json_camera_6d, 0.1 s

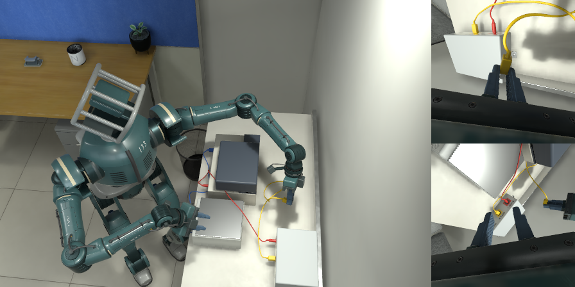R -42 291 1584, 66 23 72, 36 -93 -3, 34. L 291 222 1681, -1 89 46, 39 -42 82, 13. Base. Camera 1680, -4 -61 -79
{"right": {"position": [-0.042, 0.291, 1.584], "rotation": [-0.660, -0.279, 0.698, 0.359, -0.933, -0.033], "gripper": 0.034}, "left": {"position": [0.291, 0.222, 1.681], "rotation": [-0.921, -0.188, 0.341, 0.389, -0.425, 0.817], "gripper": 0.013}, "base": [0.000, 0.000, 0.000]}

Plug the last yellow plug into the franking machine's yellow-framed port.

{"right": {"position": [0.005, 0.267, 1.577], "rotation": [-0.589, -0.364, 0.721, 0.375, -0.914, -0.155], "gripper": 0.034}, "left": {"position": [0.246, 0.223, 1.654], "rotation": [-0.914, -0.217, 0.343, 0.400, -0.338, 0.852], "gripper": 0.000}, "base": [0.000, 0.000, 0.000]}
